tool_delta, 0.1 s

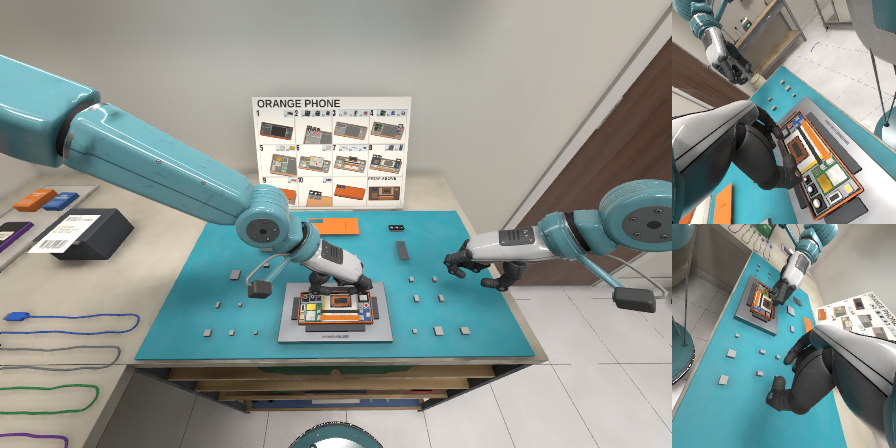R 244 371 217, 0 100 0, -91 -1 42, 13, tips 18 27 106, 17 67 108, 6 43 74. L 6 414 215, 0 100 0, -100 0 -1, 16, tips 17 -25 107, 17 -70 108, 6 -44 74. Base. Head 0 46. Camera 467, 0 72 70, 100 0 0

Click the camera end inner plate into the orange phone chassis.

R500500500500500500501t500500500i500500500m500499500 L477525490500498500513t498509501i499492500m500500500
